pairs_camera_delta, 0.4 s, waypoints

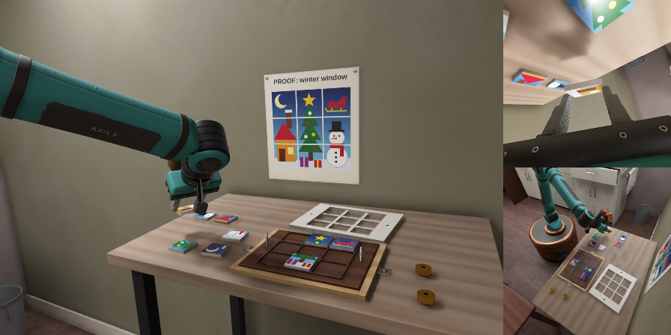R -157 87 864, -31 57 76, -87 15 -46, 47. Camera 326, -6 -98 -20

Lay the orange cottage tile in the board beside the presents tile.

position x=+34 y=+5 z=-34 rotation rx=-0.7 ry=+25.8 rz=+4.3 grip=-6
